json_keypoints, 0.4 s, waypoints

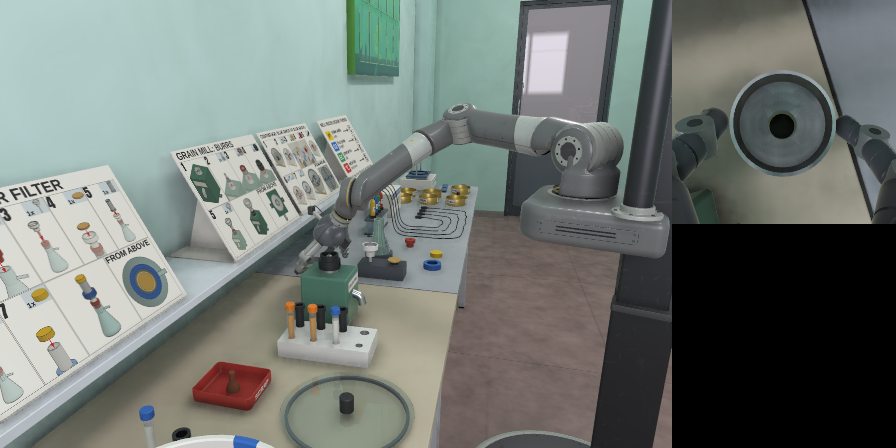R 753 143 880, 56 -2 -83, -5 -100 -1, 94, tips 0 -62 176, 30 124 157, 0 56 178, -30 125 157. Camera -74 1260 1397, 53 -80 -28, -84 -55 -2
{"arm": {"points": [685.5, 145.2, 979.9, 755.2, 199.9, 880.8, 750.0, 85.8, 880.2], "thumb": [0.0, -61.7, 176.0], "index": [30.3, 124.4, 157.2], "middle": [0.0, 55.8, 177.9], "ring": [-30.3, 124.8, 156.9]}}

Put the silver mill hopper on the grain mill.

{"arm": {"points": [687.7, 147.0, 976.9, 756.9, 195.9, 877.3, 752.4, 92.0, 877.4], "thumb": [0.0, -56.0, 176.0], "index": [30.3, 124.9, 156.5], "middle": [0.0, 52.4, 177.9]}}
